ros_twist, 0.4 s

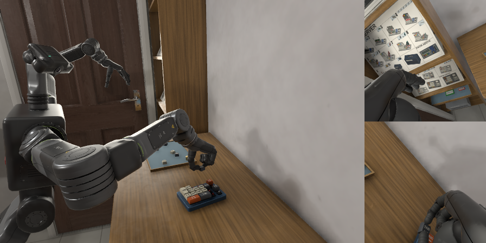R 504 -372 61, 0 0 -100, 100 2 0, 6, tips 17 32 107, 18 61 108, 6 45 63, -10 43 56, -22 41 51. L 406 273 310, 0 0 -100, -100 0 0, 96, tips 15 12 123, 21 -106 124, 4 -106 125, -13 -107 122, -28 -104 102. Base. Camera 118 -959 451, 46 84 -29, 87 -49 -5

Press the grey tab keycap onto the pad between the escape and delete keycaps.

right_twist: {linear: {x: 0.013, y: -0.119, z: -0.041}, angular: {x: -0.01, y: 0.00, z: -0.22}}
right_gripper: {position: 0.000}
right_thumb: {thumb_x: 0.000, thumb_y: 0.000, thumb_z: 0.000}
right_index: {index_x: 0.000, index_y: 0.000, index_z: 0.000}
right_middle: {middle_x: 0.000, middle_y: 0.000, middle_z: 0.000}
right_ring: {ring_x: 0.000, ring_y: 0.000, ring_z: 0.000}
right_little: {little_x: 0.000, little_y: 0.000, little_z: 0.000}
left_twist: {linear: {x: 0.000, y: -0.001, z: 0.000}, angular: {x: 0.00, y: 0.00, z: 0.00}}
left_gripper: {position: 0.096}
left_thumb: {thumb_x: 0.000, thumb_y: 0.000, thumb_z: 0.000}
left_index: {index_x: 0.000, index_y: 0.000, index_z: 0.000}
left_middle: {middle_x: 0.000, middle_y: 0.000, middle_z: 0.000}
left_ring: {ring_x: 0.000, ring_y: 0.000, ring_z: 0.000}
left_little: {little_x: 0.000, little_y: 0.000, little_z: 0.000}
cmd_vel: {linear: {x: 0.000, y: 0.000}, angular: {z: 0.000}}
